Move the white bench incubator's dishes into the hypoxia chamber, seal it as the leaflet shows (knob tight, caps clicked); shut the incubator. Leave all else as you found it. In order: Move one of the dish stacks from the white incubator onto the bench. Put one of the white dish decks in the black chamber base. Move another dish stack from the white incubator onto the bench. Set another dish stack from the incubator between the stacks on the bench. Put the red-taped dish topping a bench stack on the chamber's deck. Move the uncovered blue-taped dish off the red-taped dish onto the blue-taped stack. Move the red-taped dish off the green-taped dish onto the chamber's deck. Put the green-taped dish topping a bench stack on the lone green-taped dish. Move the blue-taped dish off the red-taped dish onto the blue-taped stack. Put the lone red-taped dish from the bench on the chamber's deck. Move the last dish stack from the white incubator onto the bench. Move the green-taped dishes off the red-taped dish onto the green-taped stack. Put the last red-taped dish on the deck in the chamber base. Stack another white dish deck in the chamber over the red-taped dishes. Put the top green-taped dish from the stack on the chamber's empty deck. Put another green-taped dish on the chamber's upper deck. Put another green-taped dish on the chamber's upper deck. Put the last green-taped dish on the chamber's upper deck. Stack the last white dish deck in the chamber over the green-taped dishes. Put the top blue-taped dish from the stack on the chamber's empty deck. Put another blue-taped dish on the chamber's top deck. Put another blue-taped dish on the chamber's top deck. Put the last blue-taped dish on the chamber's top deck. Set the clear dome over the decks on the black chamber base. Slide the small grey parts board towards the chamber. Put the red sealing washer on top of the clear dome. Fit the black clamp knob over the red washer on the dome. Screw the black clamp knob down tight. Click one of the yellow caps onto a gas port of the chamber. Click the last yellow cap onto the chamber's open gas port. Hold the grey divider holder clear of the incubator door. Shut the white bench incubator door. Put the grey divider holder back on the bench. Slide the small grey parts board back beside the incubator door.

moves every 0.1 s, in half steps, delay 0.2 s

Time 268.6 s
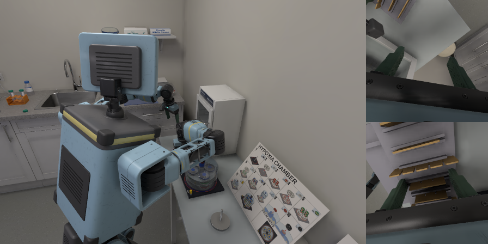C530 R511706503500600499597500526080e542631436 L485667549510599509425501566086e402621546

R522526510 L464520525489480508500
R509528504 L481510513494490504500
R502522501 L493504506497496501500
R500512500
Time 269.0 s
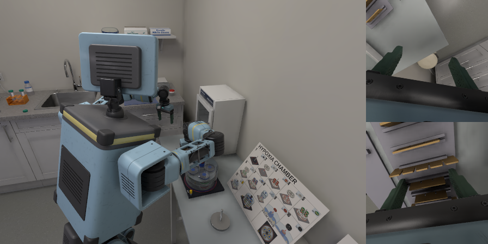C530 R519711506500600500597500526080e541634436 L474673556501600500413501549090e398623547

hold
hold
hold
R498500499
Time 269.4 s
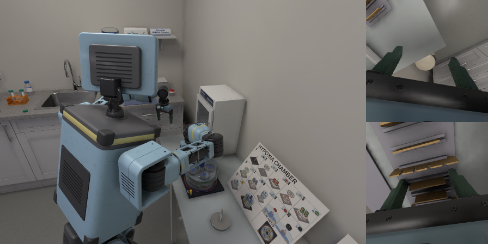C530 R519713506500600500597500526080e541635436 L474673556501600500413501548090e397623547

R500504500
R500506500
R500506500
R500504500
R500504500
